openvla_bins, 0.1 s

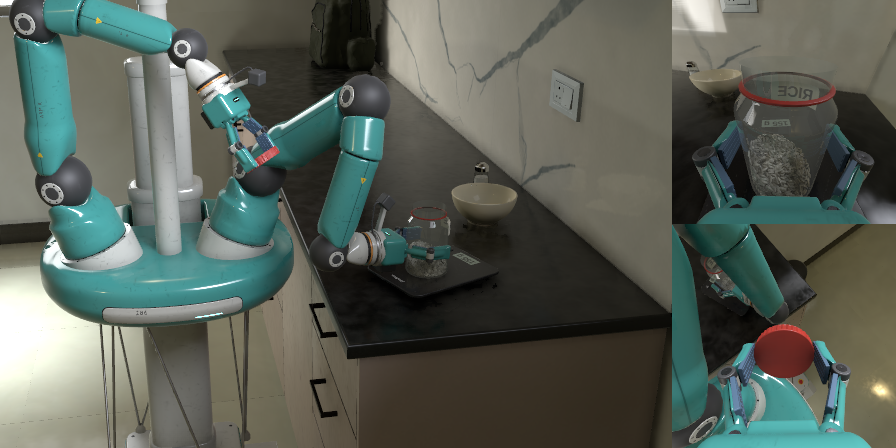R -137 -120 1640, 55 83 11, -40 38 -84, 70. L 194 35 1789, 89 -8 44, 44 33 -83, 96. Camera 770, 0 -93 -37

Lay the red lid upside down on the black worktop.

128 128 128 128 128 128 162 128 128 128 128 128 128 255
